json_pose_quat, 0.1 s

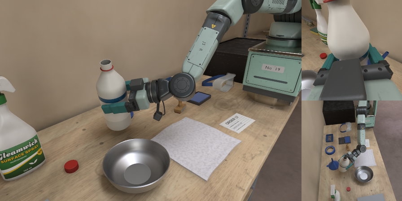R 302 679 149, 81 56 -19, 59 -76 27, 87. Camera -161 981 402, 62 -65 -44, -73 -69 -2
{"arm": {"position": [0.302, 0.679, 0.149], "rotation": [0.103, -0.698, -0.331, -0.627], "gripper": 0.087}}

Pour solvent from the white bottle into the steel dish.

{"arm": {"position": [0.284, 0.667, 0.150], "rotation": [0.045, -0.670, -0.371, -0.641], "gripper": 0.077}}
